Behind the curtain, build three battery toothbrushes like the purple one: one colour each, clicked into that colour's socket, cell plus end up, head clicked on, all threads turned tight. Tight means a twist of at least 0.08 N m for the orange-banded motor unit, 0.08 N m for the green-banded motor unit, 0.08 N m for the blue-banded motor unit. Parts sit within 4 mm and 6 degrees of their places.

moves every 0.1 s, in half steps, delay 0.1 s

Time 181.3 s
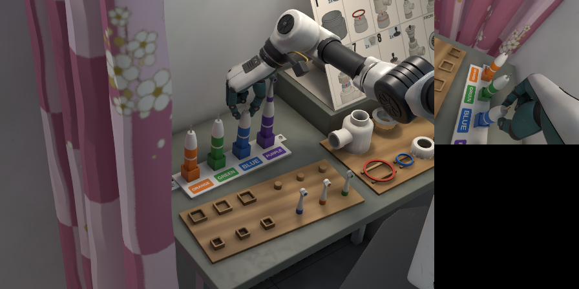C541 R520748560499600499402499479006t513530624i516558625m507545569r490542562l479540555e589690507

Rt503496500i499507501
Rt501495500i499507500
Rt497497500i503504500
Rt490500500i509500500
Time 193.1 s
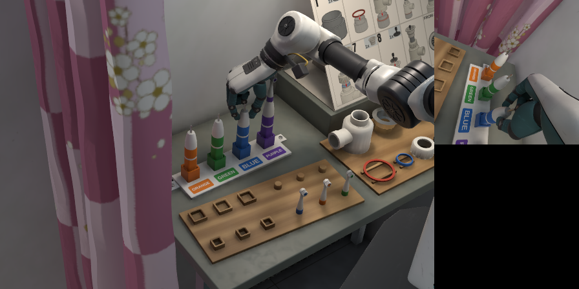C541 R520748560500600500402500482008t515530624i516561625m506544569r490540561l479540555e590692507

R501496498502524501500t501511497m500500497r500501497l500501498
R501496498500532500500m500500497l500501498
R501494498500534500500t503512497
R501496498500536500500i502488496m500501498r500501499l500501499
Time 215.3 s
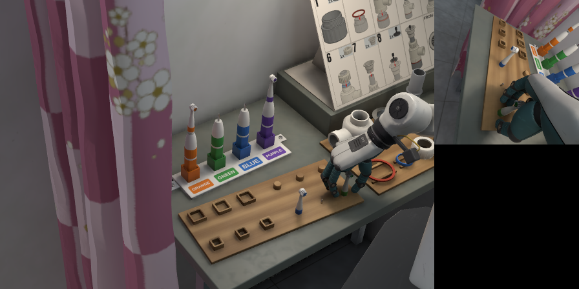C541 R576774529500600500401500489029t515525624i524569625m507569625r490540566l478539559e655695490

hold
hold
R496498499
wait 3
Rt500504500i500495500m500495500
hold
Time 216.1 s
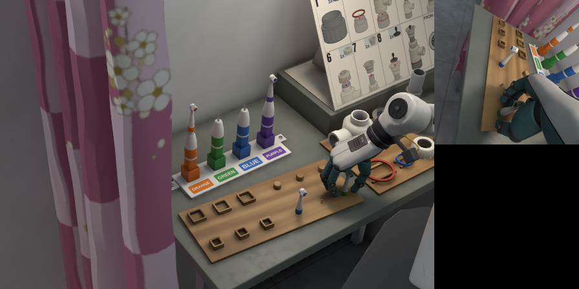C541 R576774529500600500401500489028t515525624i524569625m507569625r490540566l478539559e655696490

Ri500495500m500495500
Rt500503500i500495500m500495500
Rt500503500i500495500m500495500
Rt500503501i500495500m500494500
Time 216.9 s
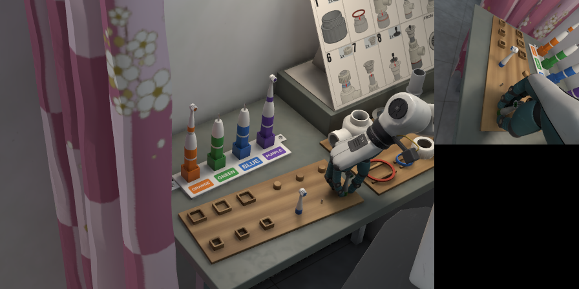C541 R576774529500600500401500489007t515533625i524555626m507555626r490540566l478539559e655696490

Rt501507498i499497499m499497498r500500499l501500499
Rt501513496i499496498m499495497r500500497l501500497
R498494499t502515495i499494497m499494497
R497478498i498493497r500500497l501500497
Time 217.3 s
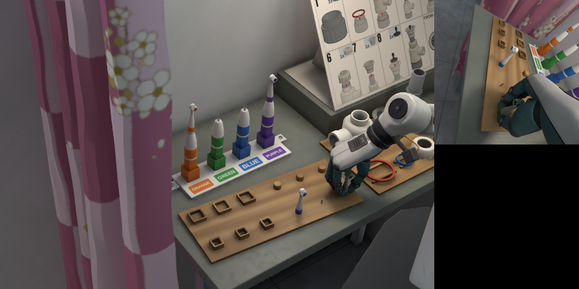C541 R576774529500600500401500489005t515534624i524554626m506554625r490540564l479539557e655696490

R493462500t501514496i498492497m500492497r500500497
R478446504t501513496l501500498
R459438511500498500500r500500497l500500498
R440432517498496499500
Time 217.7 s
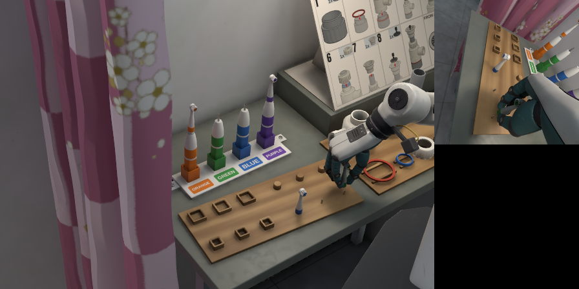C541 R573766530500600500401500489004t515535624i524554625m507553626r490540561l479539555e656691493

R426434520498496499500r500501497l500500498
R418438522
R415442522500496500500
R414444524m499493496r500501498l500501499
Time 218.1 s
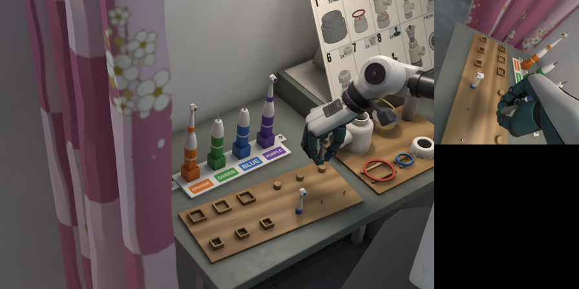C541 R559754535501600500401501487004t515535624i524554625m507553626r490541558l479539553e647694498

R412448523499496502500
R412452523
R411452524500496500500r499502499l500501499
R411454524
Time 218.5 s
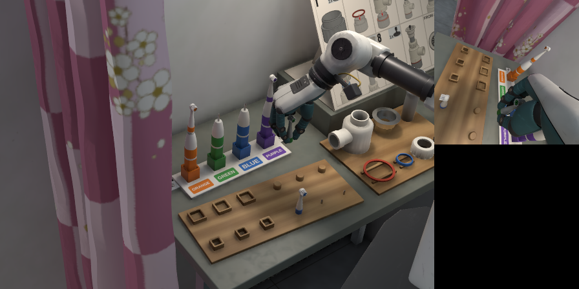C541 R541744540500600499401500484004t515535624i524554625m507553625r490541556l478540552e628700501

R408458525500496500500
R408460525
R408464525502498501500
R408470525502498501500
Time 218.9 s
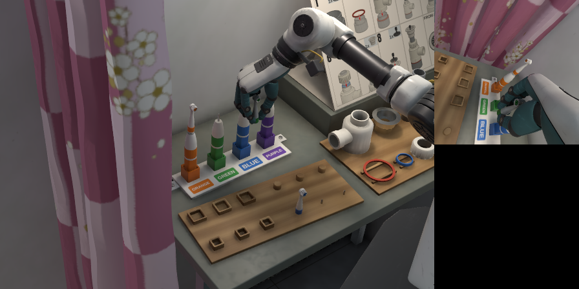C541 R523736546501600498402500482004t515535624i524554625m507553625r490543556l478541551e605700503

R412482523502496501500
R433498517
R457510510
R483508503502500501500
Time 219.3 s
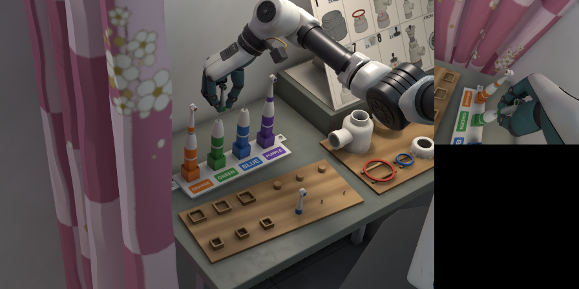C541 R507735551501600498402500480004t515535624i524554625m507553625r490543556l478541551e585692505

hold
hold
hold
R499496497500500500500
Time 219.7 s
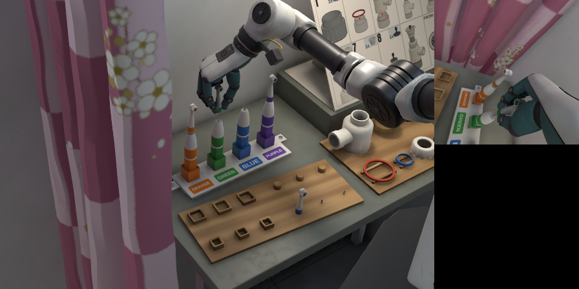C541 R505735551500600499402500480004t515535624i524554625m507553625r490543556l478541551e583690505

hold
R501498496
R505500496499498504500
R507506497499498509500
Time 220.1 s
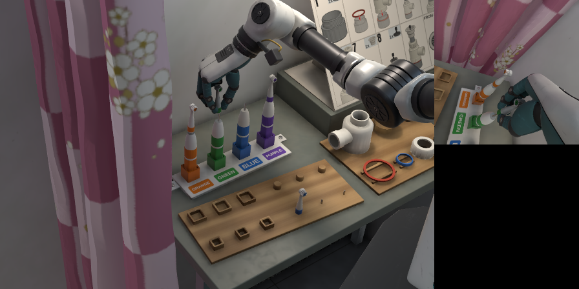C541 R505736551500600499402500479004t515535624i524554625m507553625r490543556l478541551e583690505

R507514497
R503520495
R500518493
R500516493502498501500
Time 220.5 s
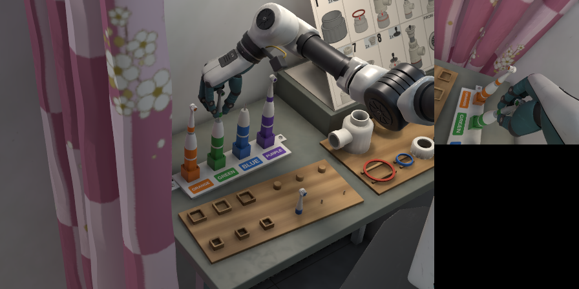C541 R506739551496600498402496479004t515535624i524554625m507553625r490543556l478541551e584692504

R501516491503498499500
R503518492
R502512494
hold
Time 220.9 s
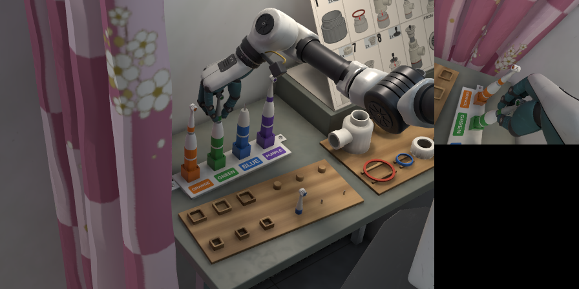C541 R506741551495600499403495478004t515535624i524554625m507553625r490543556l478541551e584693504

hold
R502508497t500513496i499494498l500501500
R502504497t500506498i499497499m499497498
R499498497t500499500i500501500m500501500l500499500
R499498497t500498500i500502500m500502500l500499500
R499494497t500496500i500504500m501504500
R501476496t500489500i501514500m500515500r500498502l501500501
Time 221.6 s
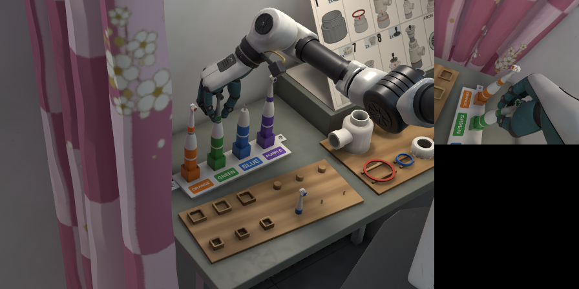C541 R505741551496600499403496478007t515533624i524555625m507555625r490543556l478541551e584692504

R501454496i499514500r500499504l501499503
R502438497t500496500i499509500m499509500r501497504l501498506
R502434497i499502500r500499506
R501432496t500502500r500500504
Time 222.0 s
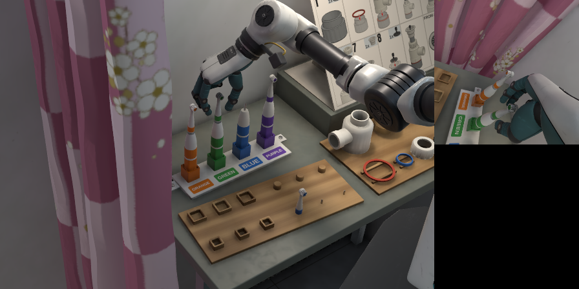C541 R505734551496600499403496478031t515523624i524569625m506569625r490541559l478540554e585692505

R504434493r500500504l500501503
R523448480500502500500l501500502
R549468460501504498500r500500502
R570500443501506498500l501500501
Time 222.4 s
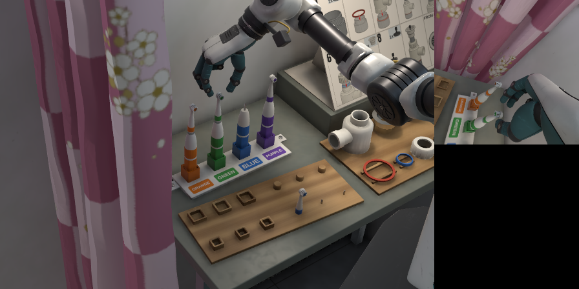C541 R507722549496600500402496478029t515525624i524568625m506569625r490540565l478539559e587691506

R580522436499506497500r500500501
R585542432
R581548434499504497500
R577554436499506497500
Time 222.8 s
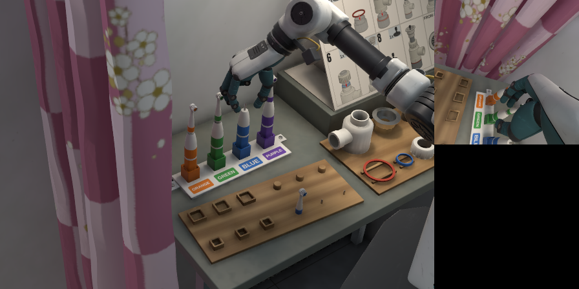C541 R522726537497600500402497482029t515525624i524568625m506569625r490540566l479539559e607700503

R574558437499506497500
R573562438499504497500
R570564443499504497500
R566570446498506499500
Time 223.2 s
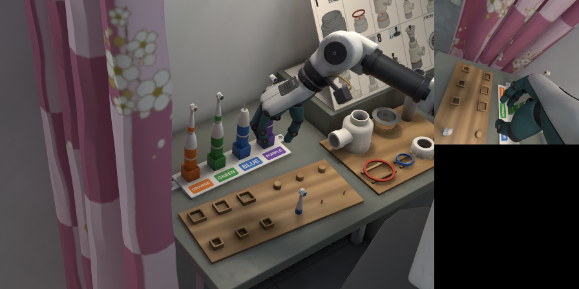C541 R537738525499600501401499486029t515525624i524568625m506569625r490540566l479539559e630702498

R556570453498506499500
R538562468
R522548481499502497500
R507526490
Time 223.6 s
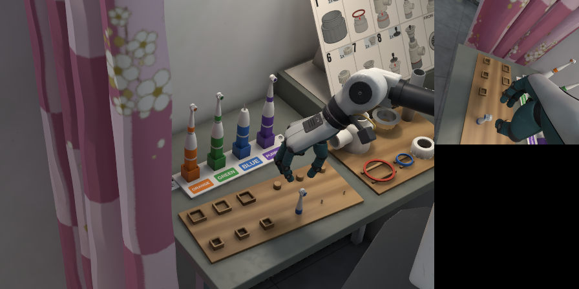C541 R549752515500600500401500489029t515525624i524568625m506569625r490540566l479539559e644701493

R501508496
hold
hold
R498516499502500501500
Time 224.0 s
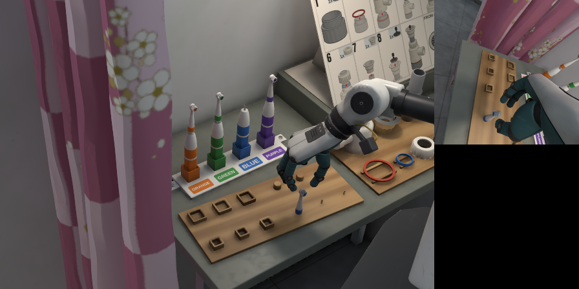C541 R550755514501600500401501490029t515525624i524568625m506569625r490540566l479539559e645702491

R497536501
R498554499
R498556499
R499552497
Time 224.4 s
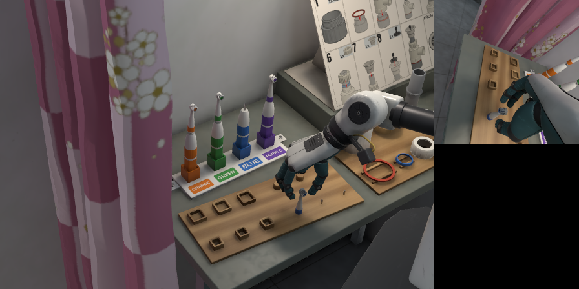C541 R550764515500600500401500490029t515525624i524568625m506569625r490540566l479539559e643705488

R498544499
R498534499
R498526499
R498514499
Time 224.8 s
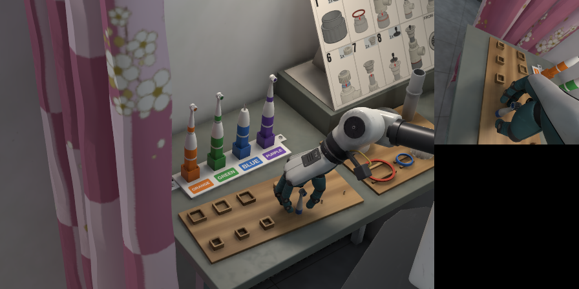C541 R550772515500600500401500490029t515525624i524568625m506569625r490540566l479539559e640710484

hold
R499498497500498500500
hold
hold
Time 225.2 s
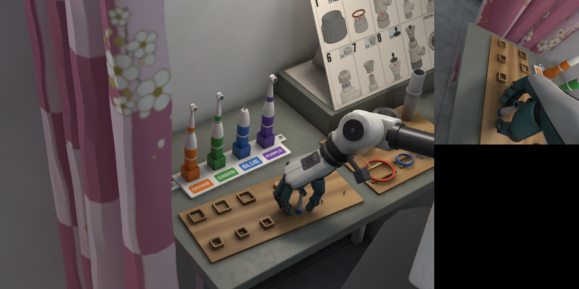C541 R550774515500600500401500489029t515525624i524568625m506569625r490540566l479539559e640711483

hold
Rt500505500i500495500m500496500
R498496499
Ri500495500m500496500
Rt500504500i500495500m500495500
Rt500504500i500495500
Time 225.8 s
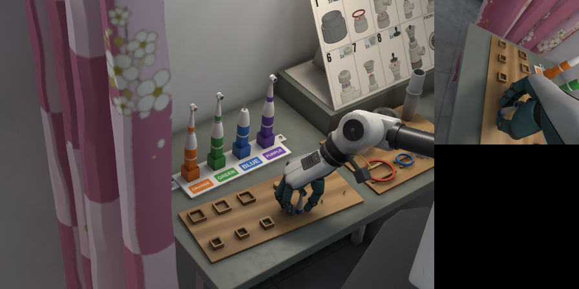C541 R550774515500600500401500489020t515530624i524564625m506565625r490540566l479539559e639711483

Rt500504500i500495500m500495500
Rt500504500i500494500m500495500
Rt500504500i500494500m500495500
Rt500499500i500494500m500495500
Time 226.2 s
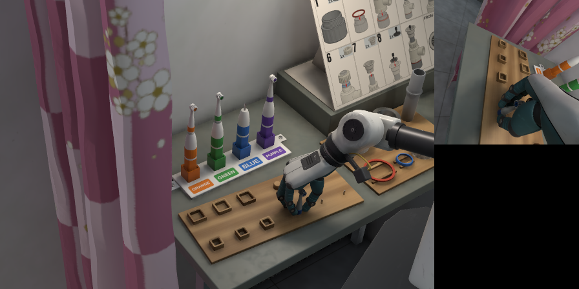C541 R550774515500600500401500489009t515534624i524557626m506559625r490540566l479539559e639711483

Rt500499500i500499499m500495500
Rt500505498i499497498m500499499
Rt501513496i499496498m500499498r500500498l500500498
Rt501514496i499495499m500498498r500500497
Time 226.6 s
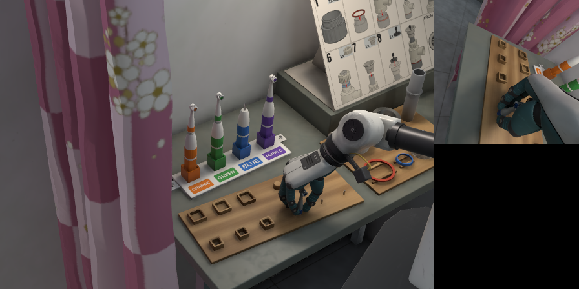C541 R550774515500600500401500489007t515533625i524554625m506555626r490540566l479539559e639711483

Rt502511497m500496498r500500497l501500497
R498490499i498494498r500500497
R497476501r500500497l501501498
R494458506r500500497l500500498
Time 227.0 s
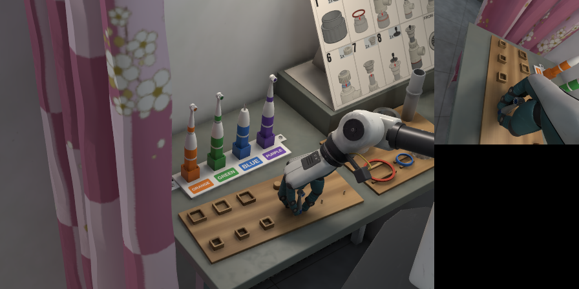C541 R550773515500600500401500489005t515536624i524555626m506556625r490540562l479539556e640711483

R488444514
R479434527500498500500r500500497l500500498
R469430542500496500500
R461428554499496502500t501511497i499493497m500495498r500501498l500501498
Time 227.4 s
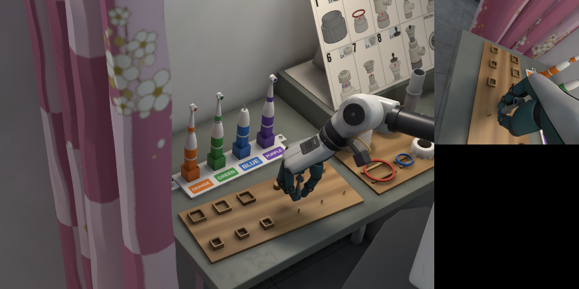C541 R548764518500600500401500488005t515536624i524555626m506556625r490540559l479540554e640708488

R458434559500496500500l500501498
R459438561500496500500r500501499
R457440563500496500500r499501499l500501499
R456442565500496500500
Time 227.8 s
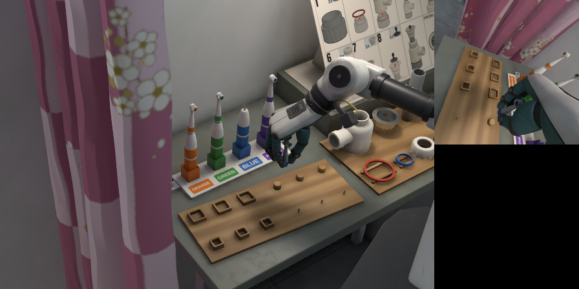C541 R540751530500600500401500485004t515536624i524554625m507556625r490541557l478541552e629705496

R454444565500496500500
R454448565500496500500t502513496m499494497r500501499
R454450568500496500500t503513496
R454460568t503514496i498493498r500502499
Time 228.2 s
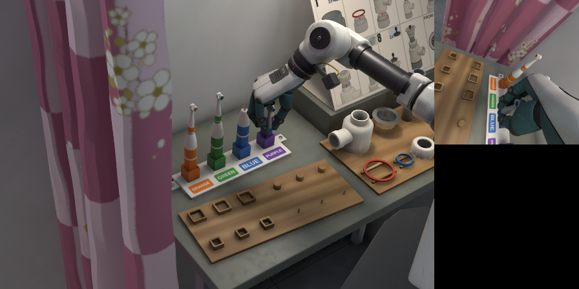C541 R531740544500600499402499483004t515536624i524554625m506556625r490542557l478541551e613701502

R452466571500498500500i498492497
R459482561500498500500m500494497
R472500541502496501500
R487512520
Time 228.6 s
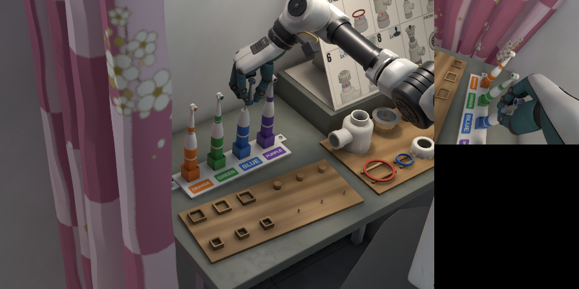C541 R522734558500600498402499481004t515536624i525554626m506556625r490543556l478542551e595691508

hold
hold
R502496497
hold
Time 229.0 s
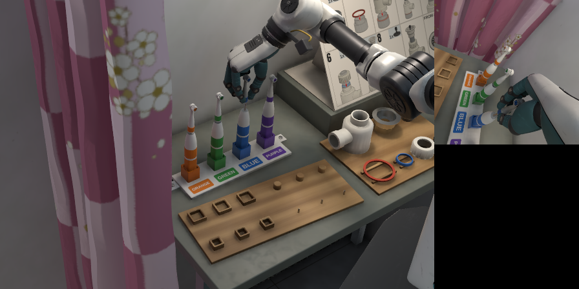C541 R520736561499600499402499479004t515536624i525554626m506556625r490543556l478542551e592689509

R499498497
R501502496496502499500
R502506497493504500500
R502512497494502501500
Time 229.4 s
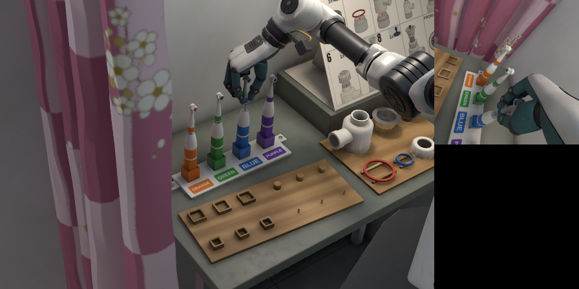C541 R520737561500600497402499480004t515536624i525554626m506556625r490543556l478542551e591688509

R502516497
R502516494502500501500
R503514492
R503518492503500499500
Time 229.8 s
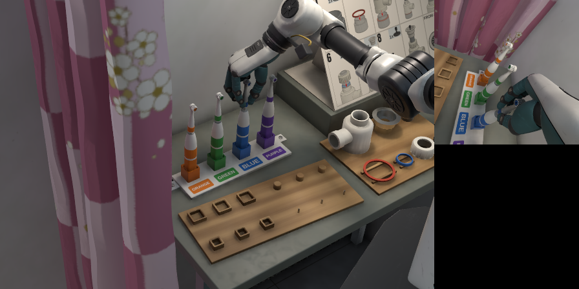C541 R520739561498600496402498481004t515536624i525554625m506556624r490543556l478542551e590688509

R503522492
hold
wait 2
R502504497t501507498i499496499m500497499
R499498497t500499500i500499500m500499500
